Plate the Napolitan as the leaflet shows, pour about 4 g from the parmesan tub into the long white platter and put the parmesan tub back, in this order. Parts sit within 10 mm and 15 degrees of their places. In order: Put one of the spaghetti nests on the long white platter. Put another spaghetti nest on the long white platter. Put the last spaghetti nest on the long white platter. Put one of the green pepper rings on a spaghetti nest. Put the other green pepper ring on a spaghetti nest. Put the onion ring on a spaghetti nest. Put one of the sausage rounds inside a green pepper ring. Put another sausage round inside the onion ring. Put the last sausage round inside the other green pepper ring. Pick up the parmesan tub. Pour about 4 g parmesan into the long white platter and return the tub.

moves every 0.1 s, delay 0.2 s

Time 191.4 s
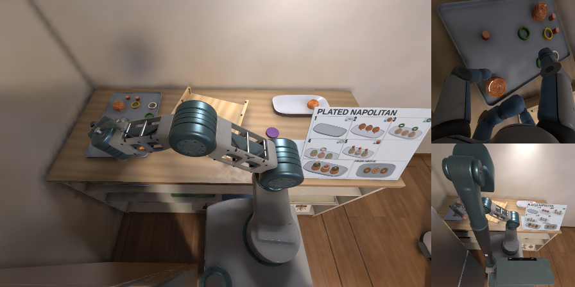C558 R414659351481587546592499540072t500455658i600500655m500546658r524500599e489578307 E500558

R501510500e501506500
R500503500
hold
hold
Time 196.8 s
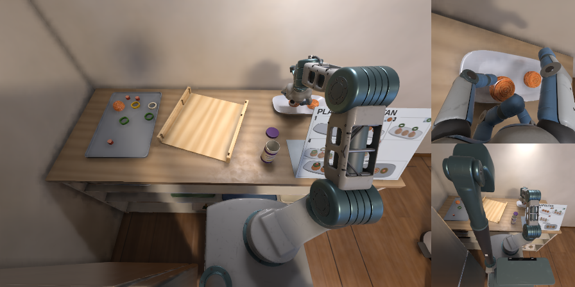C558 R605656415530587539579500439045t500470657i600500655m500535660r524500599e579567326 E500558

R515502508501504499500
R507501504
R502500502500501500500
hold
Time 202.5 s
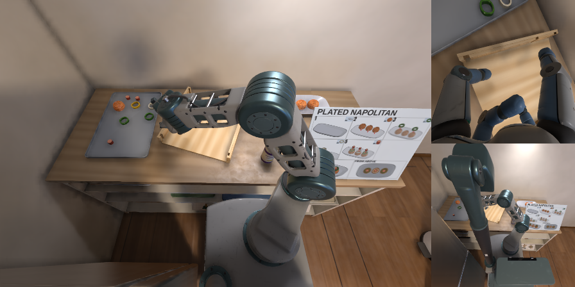C558 R459648365491589545597498523072t500455657i600500655m500545658r524500599e522562309 E500558

R449508485499485500500
R449509485499485501500
R449511486499485501500
R451513486499485501500
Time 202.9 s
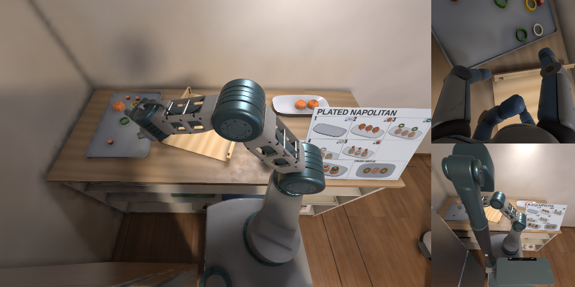C558 R436652358482589541590498544072t500455657i600500655m500545658r524500599e510567310 E500558

R455515487499485501500
R465516491500487501500
R477515495500490501500
R488511497500493501500
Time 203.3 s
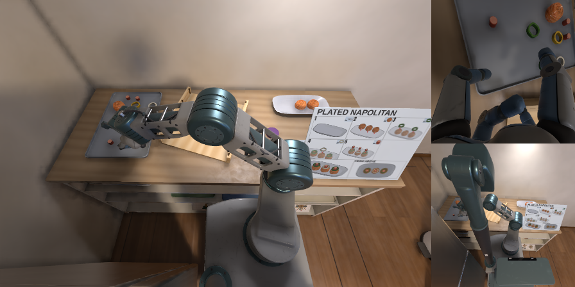C558 R417658353474590535578499562072t500455657i600500655m500545658r524500599e498573312 E500558

R494506499
hold
R499501500500499500500
hold
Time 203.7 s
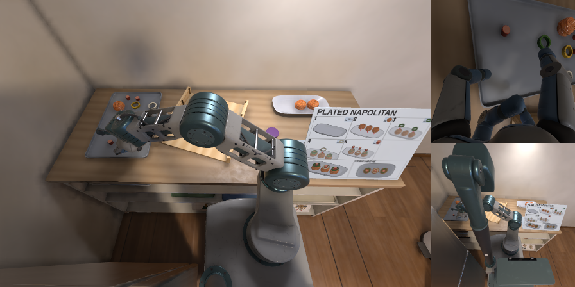C558 R413662352471590533574499567072t500455657i600500655m500545658r524500599e495575312 E500558

hold
hold
R501509500499500501500e501507501
R500517500
R500517501
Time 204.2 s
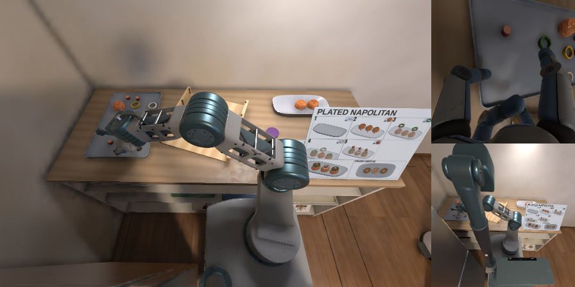C558 R413662352471590533574499567072t500455657i600500655m500545658r524500599e495577313 E500558

R500512500
hold
R500502500
hold
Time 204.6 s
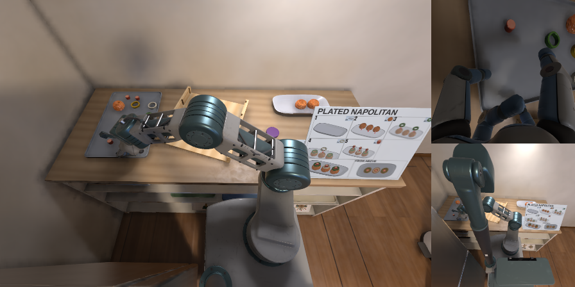C558 R413668352470590532574500567072t500455657i600500655m500545658r524500599e494579313 E500558

hold
hold
R502499498
R503499496
R503500495
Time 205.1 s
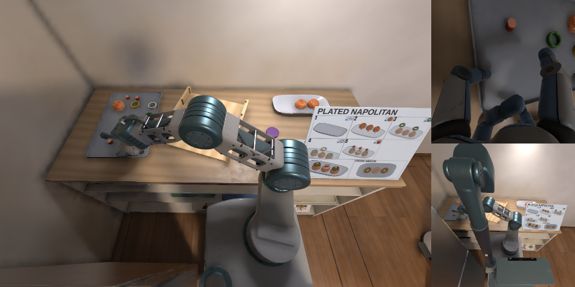C558 R413668352470590532574500567072t500455657i600500655m500545658r524500599e494578313 E500558

R503500495
R504500495
R504500494499500500500
R504501493t500498501
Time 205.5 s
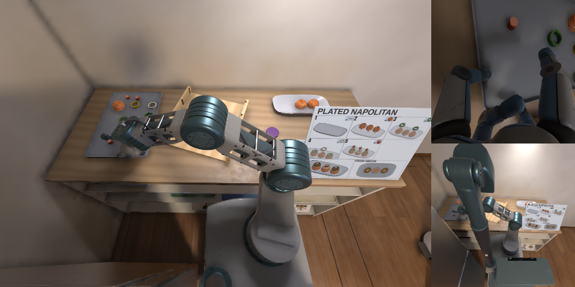C558 R414668350470590533574500567070t500456657i600500655m500545658r524500599e496577312 E500558

R503501493t500497501m500502500
R504501493t500495501m500503500
R504502493t500494501m500505501
R504502493t500493501m500507501
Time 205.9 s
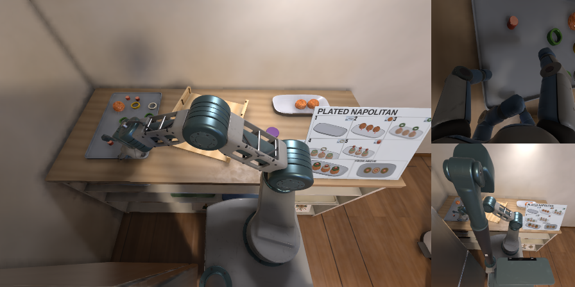C558 R416668348470590532574501567068t500456658i600500655m500544657r524500599e497577311 E500558

R504501493t500492500m500509501
R504501493
R504502493
R504501493
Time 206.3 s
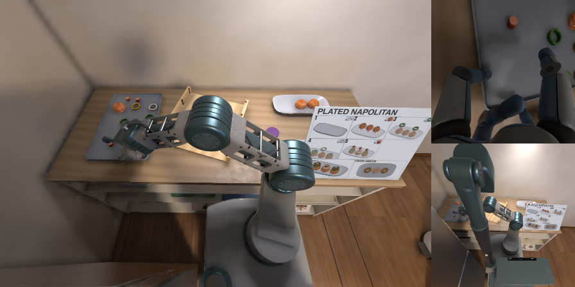C558 R417668346470590532574501567072t500453658i600500655m500545657r524500599e498576310 E500558

R504501493
R503501494
R501500498
R500499500
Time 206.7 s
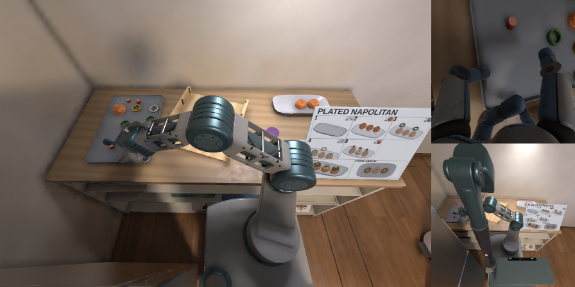C558 R418668344470590532574501567075t500452657i600500655m500546657r524500599e499575309 E500558

Rt500504500m500498500
Rt500507500m500497500
R500500499t500511500m500495500
Rt500503500m500498500
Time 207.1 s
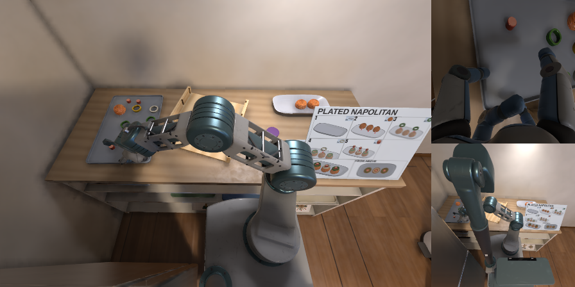C558 R418668344470590532574501567075t500453657i600500655m500547657r524500599e499575309 E500558

R499496502t500498500
R495485508501500501500t500495500m500502500
R490478516503500502500
R482479529504499503500
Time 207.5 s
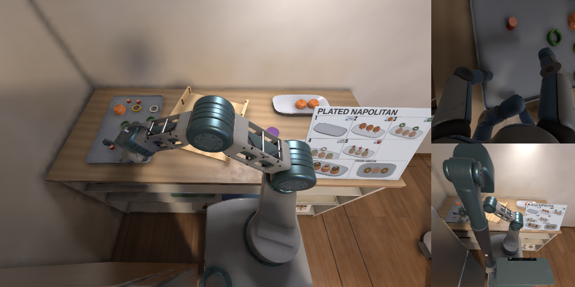C558 R418666345470590532574501567067t500457657i600500655m500544657r524500599e499574309 E500558

R477484538504499504500
R474488543504499504500
R473490543504498504500
R472493543504498505500
